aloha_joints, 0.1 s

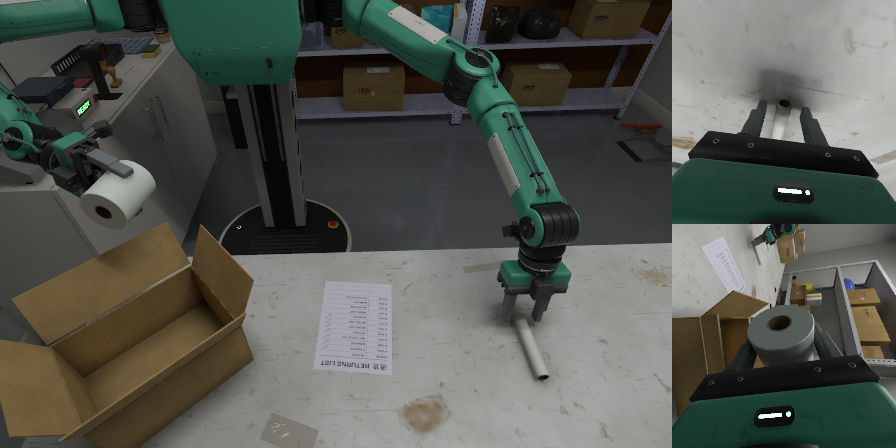R joints 100 51 -119 106 41 15 132, 649 -107 306, 42 88 -20, 4 21 98, 75. L joints 67 48 -83 41 90 -60 -8, 726 601 26, 21 0 -98, -1 100 -1, 50. Torso joints 643. Camera 1160 248 698, -73 -2 -69, 1 100 -3
[1.177, 0.838, -1.450, 0.713, 1.569, -1.045, -0.144, 0.45, 1.739, 0.897, -2.069, 1.843, 0.719, 0.264, 2.310, 0.68, 0.643]

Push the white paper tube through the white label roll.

[1.164, 0.818, -1.443, 0.678, 1.572, -1.033, -0.162, 0.45, 1.739, 0.899, -2.068, 1.844, 0.719, 0.264, 2.308, 0.59, 0.643]
